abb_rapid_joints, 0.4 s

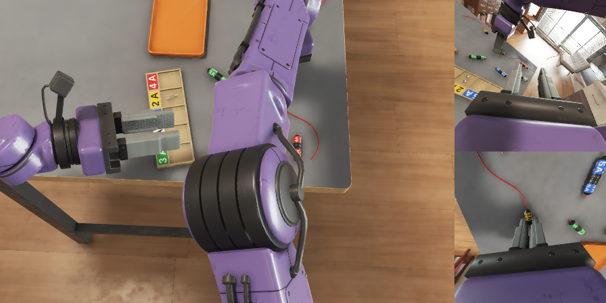R joints 125 -12 -27 68 54 -78 -5, 619 -297 14, 0 0 -100, -10 99 0, 11. L joints 108 31 65 104 45 -21 87, 490 -118 126, 10 -98 -16, -90 -16 40, 36. Torso joints 576. Camera 200 -170 769, 36 -4 -93, -11 -99 0
T_ROB_R: MoveAbsJ [125.2,-12.4,-27.3,67.7,54.1,-77.9,-5.2], vmax, fine, tool0;
T_ROB_R: g_MoveTo 11.4;
T_ROB_L: MoveAbsJ [107.6,31.0,65.3,104.3,44.5,-20.8,87.2], vmax, fine, tool0;
T_ROB_L: g_MoveTo 35.8;
Set_torso [576.3];

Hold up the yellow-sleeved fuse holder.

T_ROB_R: MoveAbsJ [128.7,-11.0,-27.4,65.9,53.7,-83.6,-2.5], vmax, fine, tool0;
T_ROB_R: g_MoveTo 0.2;
T_ROB_L: MoveAbsJ [110.4,31.3,65.1,103.9,44.8,-21.5,89.1], vmax, fine, tool0;
